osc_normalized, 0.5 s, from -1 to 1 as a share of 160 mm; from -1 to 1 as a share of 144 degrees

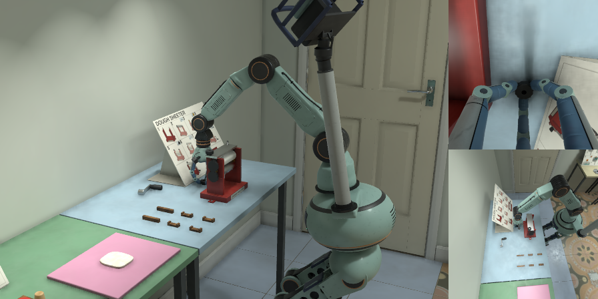R 485 -38 19, -1 0 -100, 84 -54 -1, 26, tips 0 -20 147, 19 11 147, -18 11 147. Base. Camera -283 1997 835, 30 -91 -30, -95 -31 -1

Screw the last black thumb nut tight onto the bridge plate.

[0.008, -0.004, 0.076, 0.000, 0.000, 0.000, 0.86, 0.000, 0.055, -0.041, -0.067, -0.039, -0.058, 0.068, -0.035, -0.061, 0.000, 0.000, 0.000]
